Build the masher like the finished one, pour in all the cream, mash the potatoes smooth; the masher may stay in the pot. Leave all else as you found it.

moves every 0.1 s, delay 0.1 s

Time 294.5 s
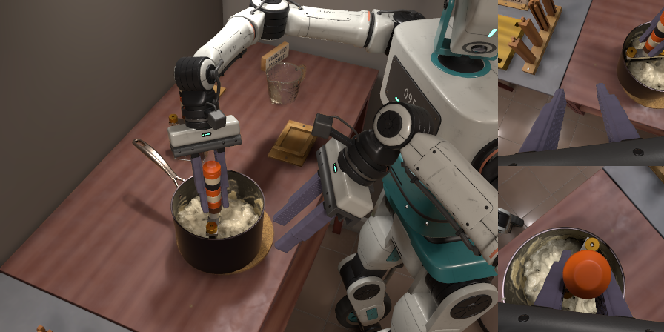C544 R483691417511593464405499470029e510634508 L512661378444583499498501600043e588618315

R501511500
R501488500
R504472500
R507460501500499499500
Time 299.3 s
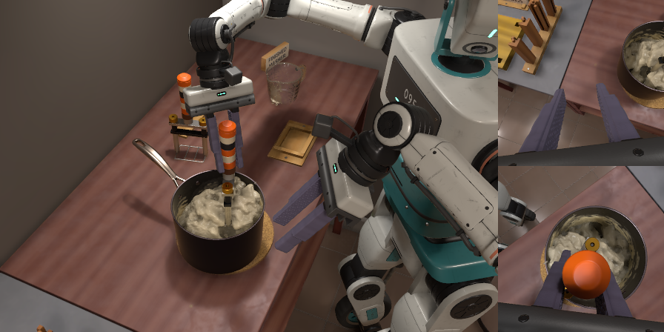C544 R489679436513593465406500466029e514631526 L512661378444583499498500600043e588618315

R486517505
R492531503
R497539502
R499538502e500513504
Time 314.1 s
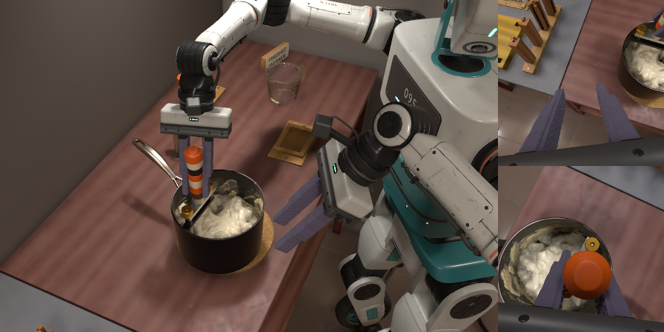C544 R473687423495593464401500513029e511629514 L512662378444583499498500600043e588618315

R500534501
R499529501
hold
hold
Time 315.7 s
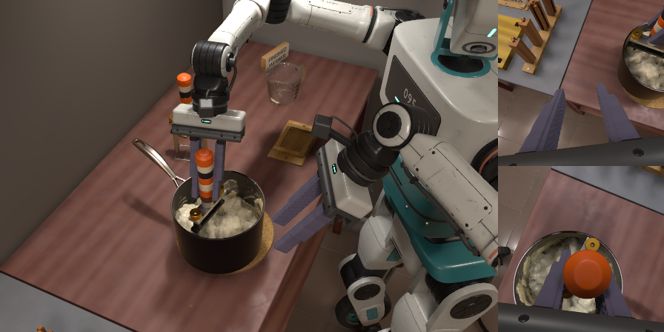C544 R479684418492593464402499518029e511626512 L512662378444583499498500600043e588618315

R502538499e497517501
R502531499e498513501
R502510499e500504503
R502488500e501495501
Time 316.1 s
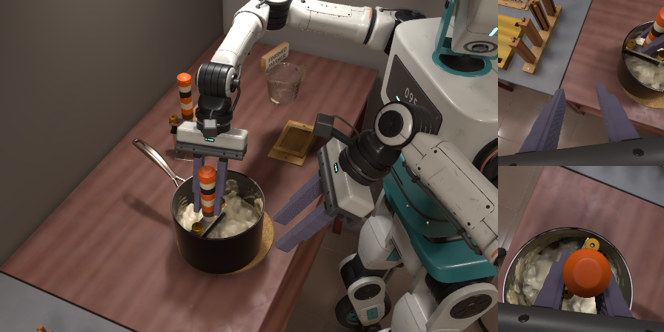C544 R479693418491593464402498519030e511631513 L512661378444583499498501600043e588618315

R505472499e502488499
R509460498499501498500e504481500
R514463498499502499500e504483502
R517478498499502500500e503489503
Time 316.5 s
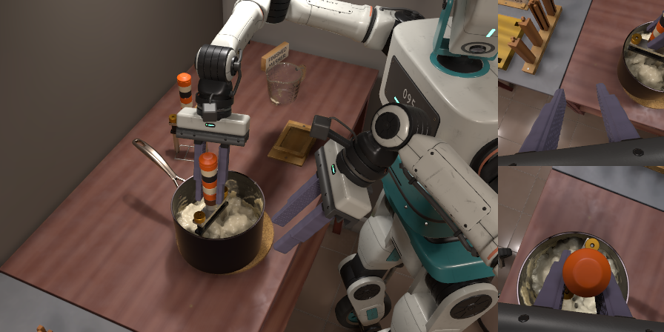C544 R481682418492593464402500520029e512626512 L512662378444583499498500600043e588618315

R516500498499503500500e501498505
R513516498499503499500e499505504
R509530499e497513502
R505538500e496517500
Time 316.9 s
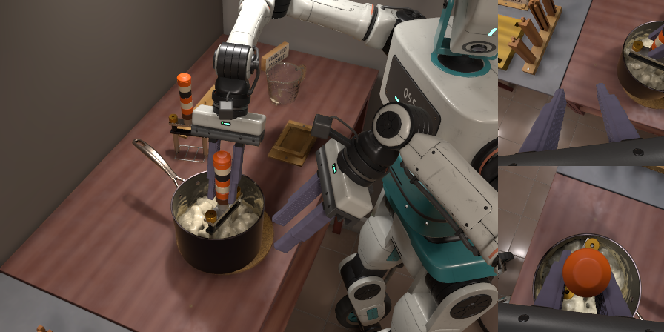C544 R487684417490593464403499524029e512624514 L512662378444583499498500600043e588618315

R503537500e497517502
R503530501e497515499
R503509501e499505500
R502488501e501495500
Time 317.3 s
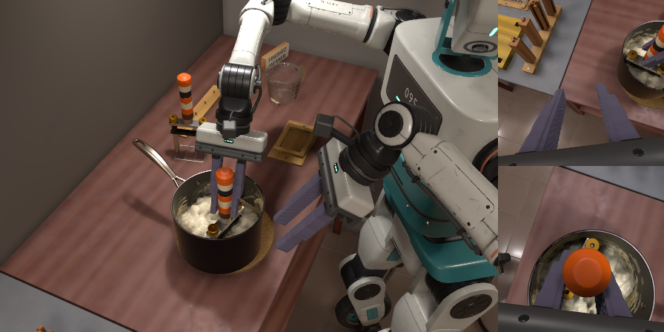C544 R487693417489592463403498524029e511628514 L512661378444583499498501600043e588618315

R504472503e503488502
R507460506500501498500e505482505
R512464509500502499500
R514480512500503499500
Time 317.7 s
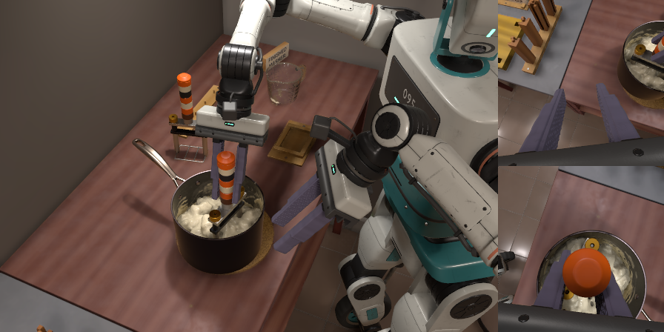C544 R489681418490593464403499525029e513624515 L512662378444583499498500600043e588618315

R514501512499503499500
R512517511499502499500
R508531508501501498500
R504539504
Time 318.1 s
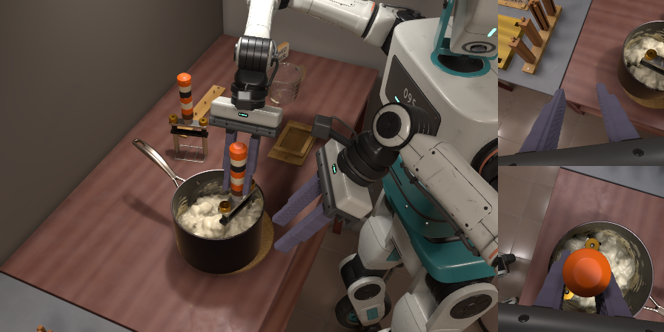C544 R494684423487592463404498529029e514622521 L512662378444583499498500600043e588618315

R503539501
R503531502
R503510502
R502488503
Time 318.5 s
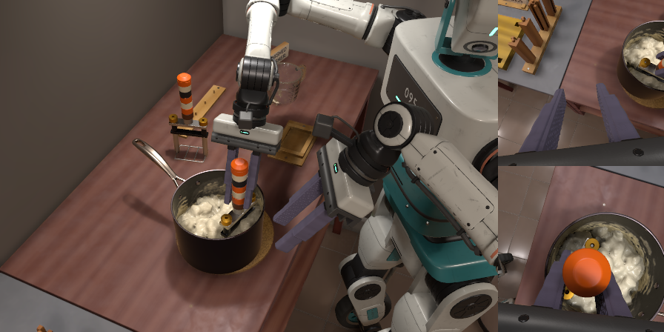C544 R494693423487592464404498529029e513627521 L512662378444583499498500600043e588618315

R501472505501501497500e504487502
R500461508e506481504
R498466513501502499500
R496481517500502499500
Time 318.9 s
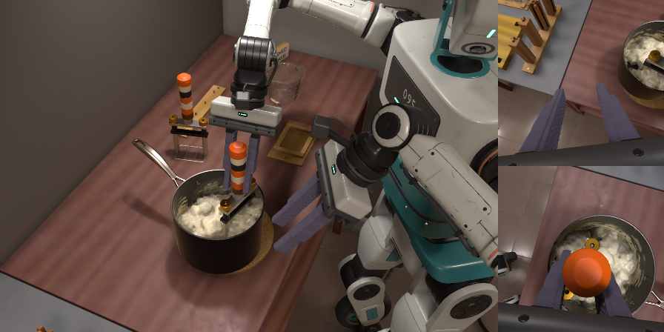C544 R494681425488593464405499530029e514623523 L512662378444583499498500600043e588618315

R495501517500503499500
R496517516
R498531510502501499500
R500538505
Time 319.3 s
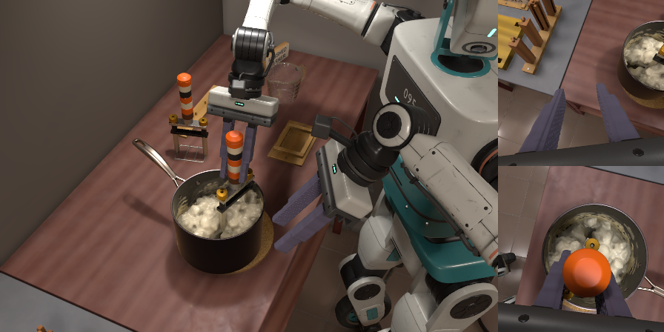C544 R492684431487592463406500533029e516623529 L512662378444583499498500600043e588618315

R501538502
R501533502
R501526503502500499500
hold
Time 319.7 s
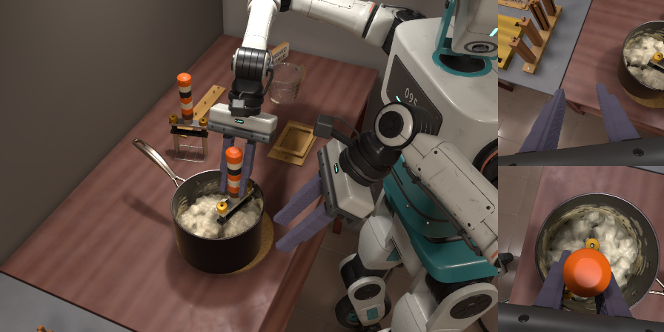C544 R491693431486592463406500534029e515628529 L513661378444583499498500600043e588618315

hold
hold
hold
R502500503
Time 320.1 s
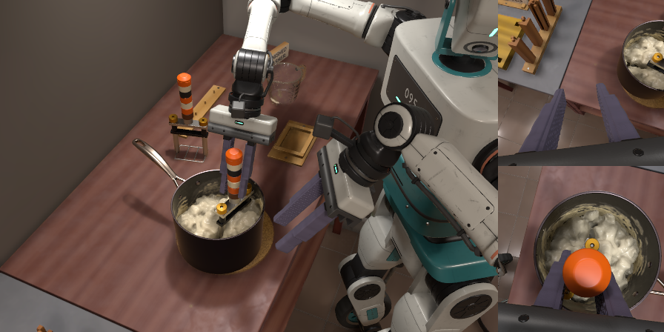C544 R491694431486592463406500534029e515629530 L512662378444583499498500600043e588618315

R501483503e502487498
R499468504
R496457506502501500500
R492464508502502500500
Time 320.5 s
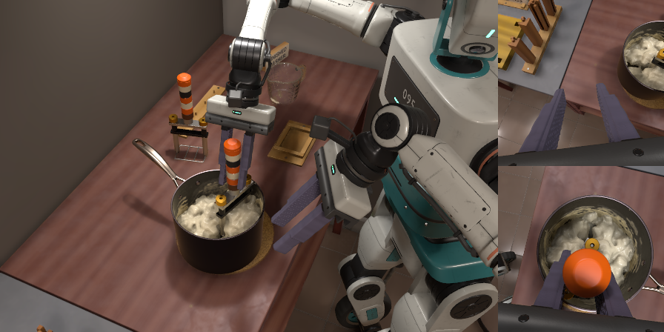C544 R491686432488592464406501534029e516626530 L512662378444583499498500600043e588618315

R489481510501502500500
R489501511501502500500
R490517510501502500500
R494531506
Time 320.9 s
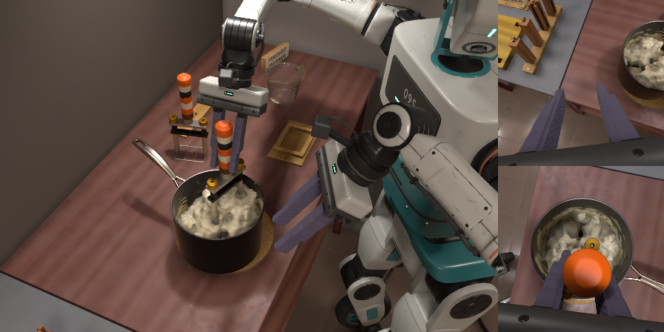C544 R486681436487592464407501537029e517623532 L512662378444583499498500600043e588618315

R497538504
R500537502
R501529502e498508499
R501509503e499500497
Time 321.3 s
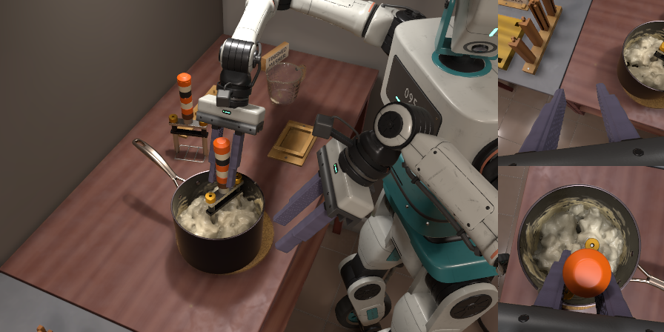C544 R485692436486592464407501537029e516629533 L512661378444583499498500600043e588618315

R500488503e501492498
R496472503502501499500e502486497
R492460503e502482494
R487464502502501502500e501484492
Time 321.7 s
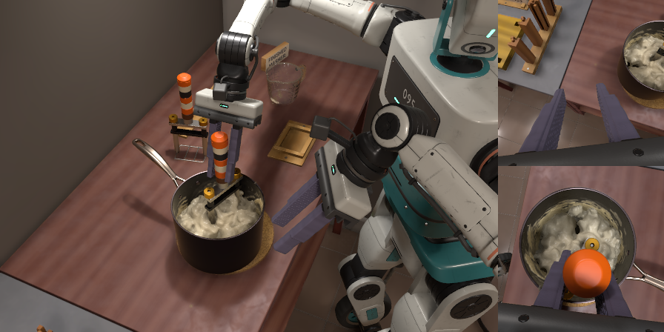C544 R484686437487593464408502538029e517627533 L512662378444583499498500600043e588618315

R483480502501502502500e499491492
R482501502e498501496
R484517502501502501500e497507497
R491531502e496513498
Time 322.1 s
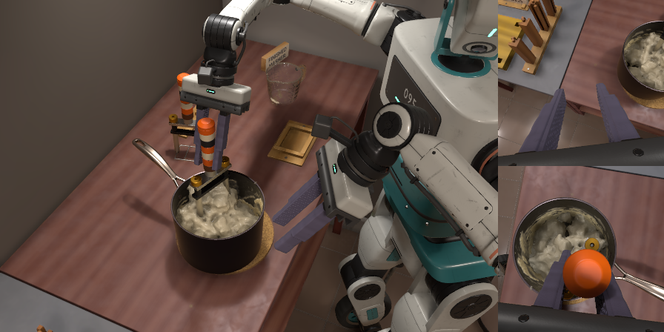C544 R478681437487593465408502540029e516624530 L512662378444583499498500600043e588618315

R496539502e497515501
R498538502501500502500e498514502
R499531503e498511500
R500511503e499503499
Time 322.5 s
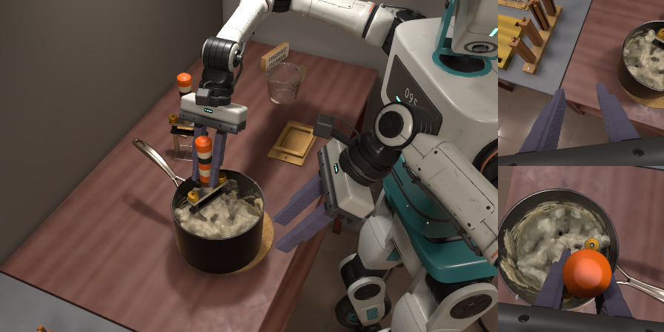C544 R476692437485592464409501541029e515629530 L513661378444583499498500600043e588618315

R500490503e501493499
R501473499e501485494
R505461493502501501500e501479489
R510464485e500480486
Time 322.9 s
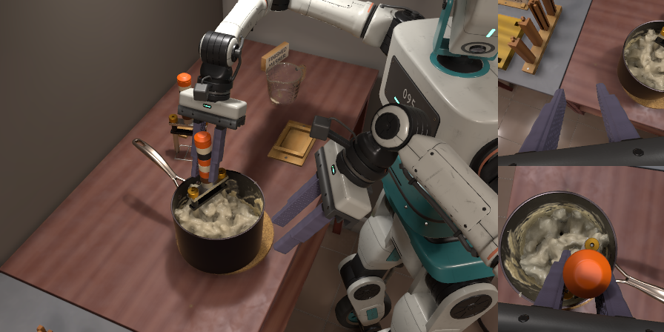C544 R476686437486593466409502541029e515627530 L512662378444583499498500600043e588618315

R513479480500501502500e499487486
R513501480499502500500e497497487
R511517483e496504490
R507532491e496511496
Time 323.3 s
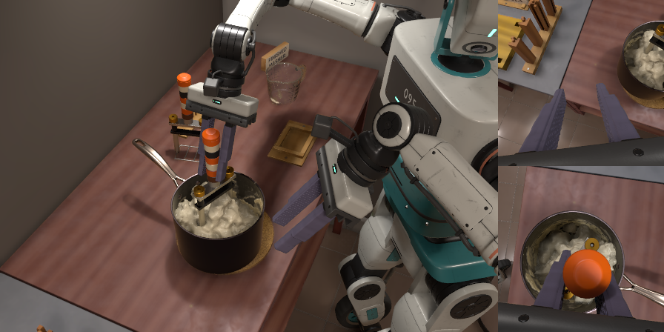C544 R481681429484593467410500544029e515622524 L512662378444583499498500600043e588618315

R503539497500500500500
R502538500
R502530501
R502511502
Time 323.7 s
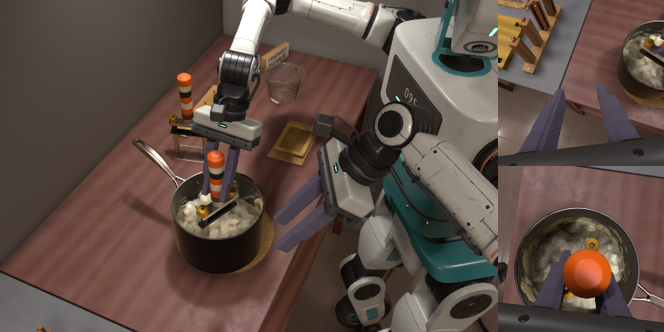C544 R482692427482592466410499543029e513626522 L512661378444583499498501600043e588618315

R500490502
R496473502
R492461502
R485464503499501500500
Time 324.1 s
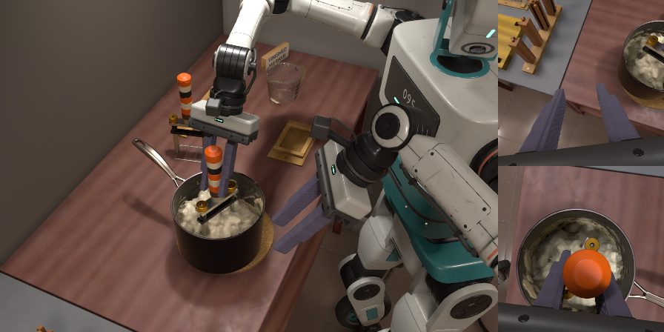C544 R481686428485593467410500543029e514625522 L512662378444583499498500600043e588618315

R480479504
R478501505500501501500
R481517504
R489531503501501502500
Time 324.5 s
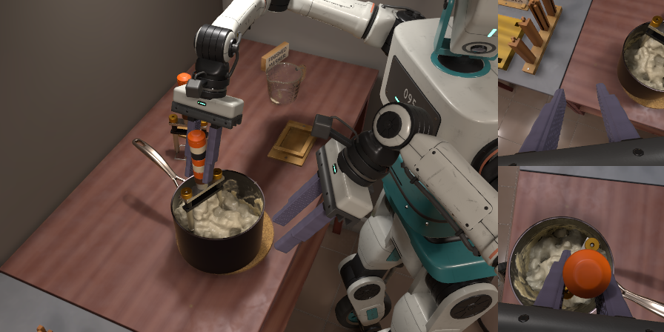C544 R473681429485593466410502545029e514623521 L512662378444583499498500600043e588618315

R495538502e497514501
R498538502e498512502
R499535503e498511500
R499528503e499509501
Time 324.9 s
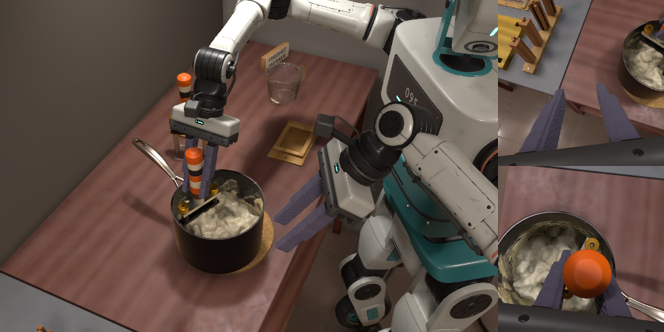C544 R472692429483592465411501545029e513629521 L513661378444583499498501600043e588618315

Re499508500
hold
hold
R499518503
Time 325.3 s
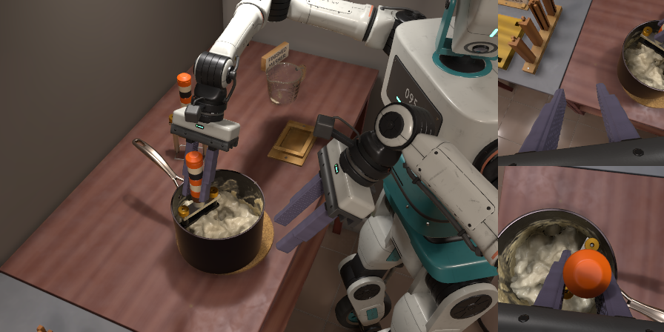C544 R472694429483592465411500545029e512630521 L513662378444583499498500600043e588618315

R499513503
R499498503
R499481502
R500466498
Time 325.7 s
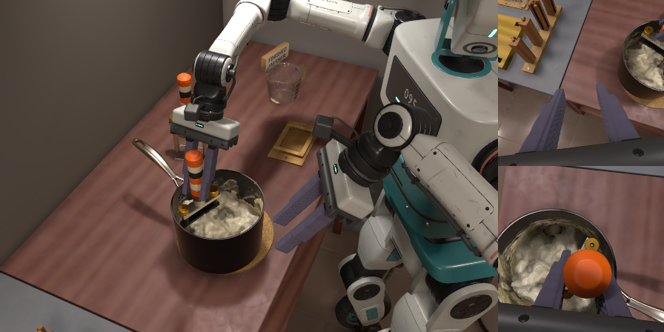C544 R472693429484593466411501545029e512629521 L512662378444583499498500600043e588618315

R502457493501501501500
R505463488500501502500
R506482485
R505504485
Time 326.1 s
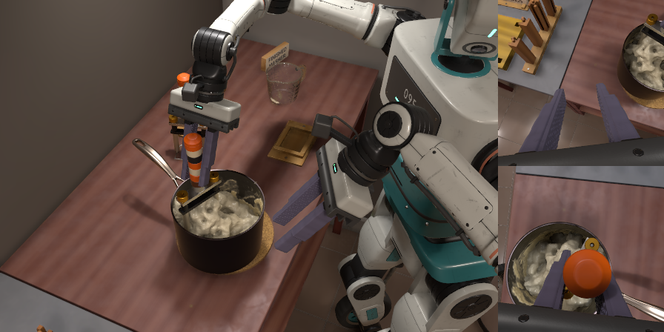C544 R473680426484593467411500546029e513623517 L512661378444583499498500600043e588618315

R504520488
R503533494499501500500e496512497
R502539498e497514502
R502537500
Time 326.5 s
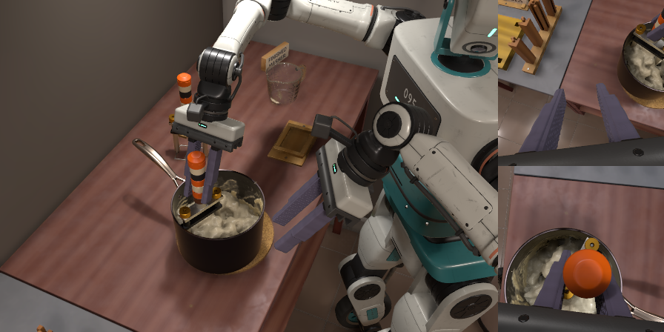C544 R474689422482593467412499547029e512625514 L512661378444583499498501600043e588618315

R501527500
R501506500
R501486500
R503470498
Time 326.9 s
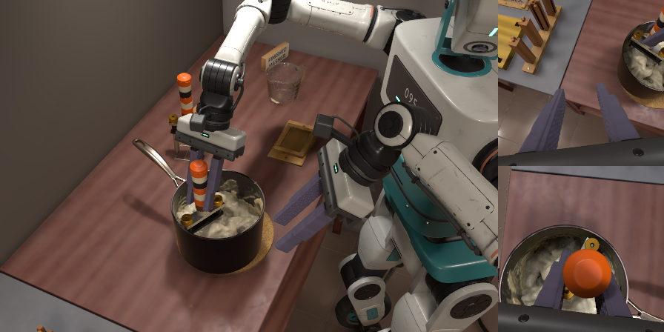C544 R474692422482593467412499547029e512627514 L512662378444583499498500600043e588618315

R507460495
R512465492
R514481490
R513502491
